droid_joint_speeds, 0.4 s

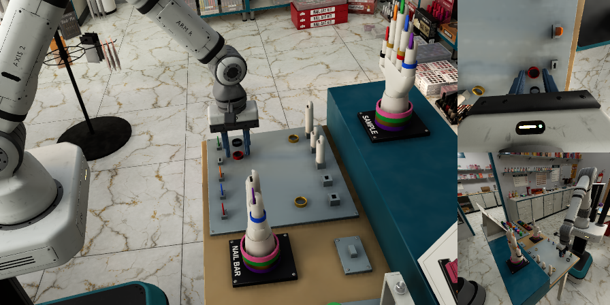R joints -6 32 112 0 36 104, 546 50 20, -1 0 -100, -99 14 1, 36. Torso joints 421. Camera 430 -781 649, 9 79 -60, 97 -20 -12

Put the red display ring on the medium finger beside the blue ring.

[0.00, 0.02, 0.01, -0.01, -0.04, 0.01, 0.67, 0.000]
